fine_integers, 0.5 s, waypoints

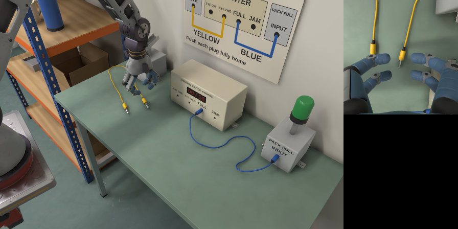R 781 103 63, 0 -1 -100, 100 1 0, 34, tips 18 -25 130, 18 25 130, -18 25 130, -18 -25 130. Camera 376 -625 693, 44 59 -68, 79 -61 -1
78055,10333,6339,22057,22301,-80,3392,1844,-2501,13043,1842,2490,13018,-1842,2539,13043,-1842,-2525,13045

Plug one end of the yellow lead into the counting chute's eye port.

78994,11825,2812,24713,19364,-19,3380,1842,-2496,13042,1842,2517,13027,-1842,2596,13035,-1842,-2508,13046
